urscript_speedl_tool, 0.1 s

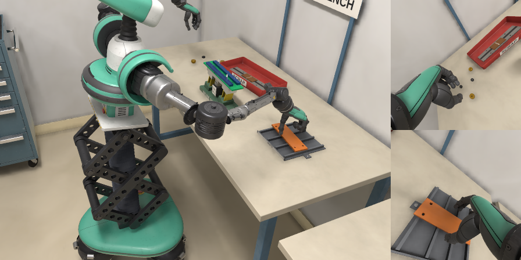R 408 846 1193, 0 100 0, 95 0 32, 72, tips 15 3 125, 24 91 126, 6 90 125, -10 40 66, -21 39 60. L 1 677 1872, 1 100 1, -91 1 -41, 22, tips 14 -29 124, 21 -65 125, 4 -65 125, -13 -66 121, -28 -68 109. Base. Camera 1750, 1 58 81, 100 -2 0

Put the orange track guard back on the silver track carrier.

speedl(in_tool([0.003, -0.002, 0.071, -0.01, 0.00, 0.09]), a=5) # right
rq_move(80) # right
set_thumb([0.000, 0.000, 0.000]) # right
set_index([0.000, 0.000, 0.000]) # right
set_middle([0.000, 0.000, 0.000]) # right
set_ring([0.000, 0.000, 0.000]) # right
set_little([0.000, 0.000, 0.000]) # right
speedl(in_tool([0.000, 0.000, 0.000, 0.00, 0.00, 0.00]), a=5) # left
rq_move(197) # left
set_thumb([0.000, 0.000, 0.000]) # left
set_index([0.000, 0.000, 0.000]) # left
set_middle([0.000, 0.000, 0.000]) # left
set_ring([0.000, 0.000, 0.000]) # left
set_little([0.000, 0.000, 0.000]) # left
set_base([0.000, 0.000, 0.00])
